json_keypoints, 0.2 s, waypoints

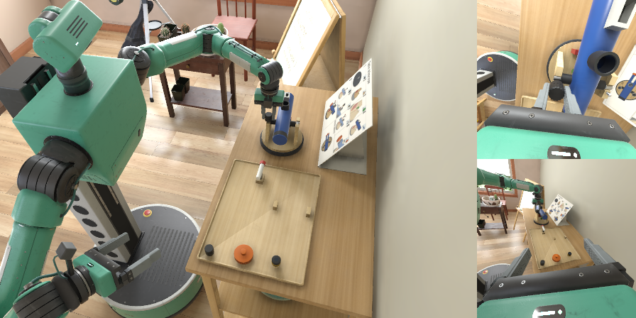R 369 -372 407, 45 84 -30, 87 -34 36, 110. L 536 388 149, 0 -1 -100, 100 3 0, 29. Base. Camera 690 -663 1100, -18 63 -75, 97 23 -4
{"right": {"points": [315.3, -472.9, 442.7, 312.4, -349.9, 383.6, 425.8, -393.8, 429.8]}, "left": {"points": [535.6, 389.9, 268.7, 560.3, 389.1, 148.8, 511.5, 387.8, 148.7]}, "base": [0.0, 0.0, 0.000]}

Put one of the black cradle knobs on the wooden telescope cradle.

{"right": {"points": [315.2, -472.8, 442.8, 312.4, -349.9, 383.6, 425.7, -393.7, 429.9]}, "left": {"points": [535.6, 389.9, 263.5, 545.9, 388.6, 143.6, 525.9, 388.1, 143.5]}, "base": [0.0, 0.2, 0.000]}
